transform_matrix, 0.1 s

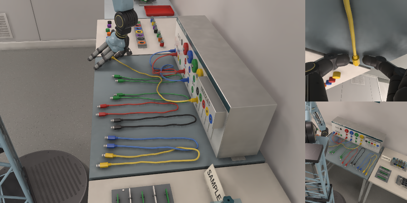R 566 150 856, -10 42 -90, -99 -14 5, 26, tips 0 -25 157, 30 126 156, 0 23 160, -30 125 157. Camera 34 -1026 1566, 44 65 -62, 84 -54 3
matrix: 0.111 -0.988 -0.103 0.566 -0.898 -0.144 0.415 0.150 -0.425 0.046 -0.904 0.856; gripper: 0.026; thumb: 0.000 -0.025 0.157; index: 0.030 0.126 0.156; middle: 0.000 0.023 0.160; ring: -0.030 0.125 0.157

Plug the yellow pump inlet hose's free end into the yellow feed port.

matrix: 0.112 -0.989 -0.098 0.567 -0.898 -0.143 0.417 0.150 -0.426 0.041 -0.904 0.855; gripper: 0.020; thumb: 0.000 -0.021 0.158; index: 0.030 0.125 0.157; middle: 0.000 0.019 0.160
